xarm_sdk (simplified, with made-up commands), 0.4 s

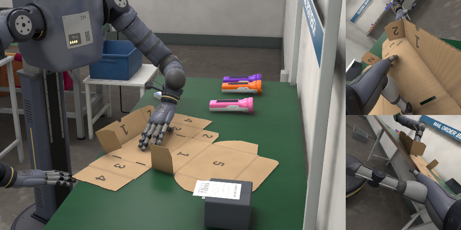R 359 -399 695, 9 28 -95, 30 91 30, 96, tips 122 1 31, 27 143 97, 4 153 102, -18 145 97, -39 123 85. L 459 20 756, 5 -2 -100, -12 99 -2, 96, tips 13 37 105, 25 -139 102, 8 -148 108, -16 -132 110, -36 -120 88. Base. Camera 1456 -1183 1478, -57 73 -37, 79 61 -1
right.set_servo_cartesian([358.9, -398.8, 695.2, 162.7, -0.3, 161.8])
right.set_gripper_position(850)
right.move_thumb(121.8, 0.8, 31.3)
right.move_index(26.8, 143.4, 96.9)
right.move_middle(4.2, 153.2, 101.7)
right.move_ring(-17.8, 144.6, 97.3)
right.move_little(-38.7, 123.0, 84.9)
left.set_servo_cartesian([458.7, 19.8, 755.7, -178.7, 2.8, -173.0])
left.set_gripper_position(850)
left.move_thumb(12.9, 37.2, 104.5)
left.move_index(25.3, -139.4, 101.9)
left.move_middle(8.2, -147.7, 108.1)
left.move_ring(-15.9, -131.7, 110.5)
left.move_little(-36.2, -120.3, 88.4)
base.move(0.0, 0.0, 0.0)

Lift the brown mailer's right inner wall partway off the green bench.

right.set_servo_cartesian([374.6, -394.7, 723.3, 163.6, -0.3, 163.3])
right.move_thumb(122.4, 0.7, 31.6)
right.move_index(26.7, 143.0, 97.3)
right.move_middle(4.2, 153.4, 102.3)
right.move_ring(-17.8, 145.4, 97.6)
right.move_little(-38.6, 122.5, 84.7)
left.set_servo_cartesian([455.0, 20.7, 744.5, -179.0, 1.7, -173.5])
left.move_thumb(15.3, 36.0, 106.0)
left.move_index(25.4, -139.0, 102.3)
left.move_middle(6.8, -145.9, 109.7)
left.move_ring(-12.0, -124.6, 115.4)
